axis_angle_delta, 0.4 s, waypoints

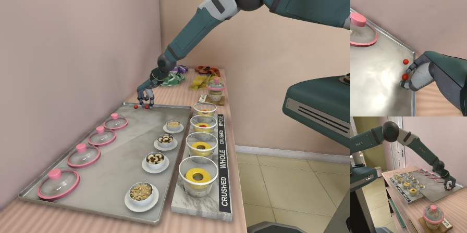R 586 494 21, 0 0 -100, 74 67 0, 15, tips 15 26 124, 15 68 125, 7 43 74. Base. Camera -215 596 375, 85 -25 -46, -30 -95 -2

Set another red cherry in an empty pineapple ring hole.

position: 0.0 0.0 0.0; rotation: 0.90 0.03 0.44 0.1; gripper: 0.6; thumb: 0.0 0.6 0.0; index: 0.1 -0.7 0.0; middle: 0.0 0.0 -0.1
base: 0.0 0.0 0.0
